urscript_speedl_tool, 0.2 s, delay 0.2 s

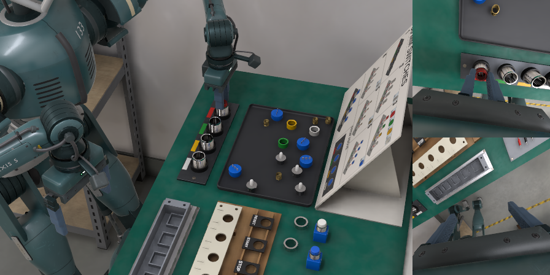R -270 954 839, 0 100 0, -57 0 -82, 110. L -10 1140 1349, 1 100 0, -38 0 -93, 24. Base. Camera 1195, -3 68 73, 100 4 0

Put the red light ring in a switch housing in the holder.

speedl(in_tool([0.000, 0.000, 0.000, 0.00, 0.00, 0.00]), a=5) # right
rq_move(0) # right
speedl(in_tool([0.000, 0.000, 0.000, 0.00, 0.00, 0.00]), a=5) # left
rq_move(164) # left
set_base([0.000, 0.000, 0.00])
